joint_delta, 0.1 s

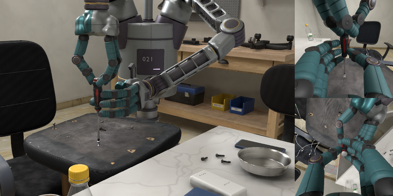R joints 14 54 19 74 -42 60 -57, 824 -248 221, 0 0 -100, 20 98 0, 20, tips 0 -23 231, 37 5 232, 0 26 234, -37 15 235. L joints 32 103 41 90 120 43 -137, 826 -237 128, 75 -66 -1, -66 -75 0, 18, tips 0 26 232, 37 -25 234, 0 -20 235, -37 -14 234. Torso joints 175. Camera 2074 -178 461, -97 8 -25, 8 100 1

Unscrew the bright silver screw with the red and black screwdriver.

R533512554497454519268485t500510497i500500500m500493498r500492497 L499500500498499497501485t500495498i500502500m500502499r500501500
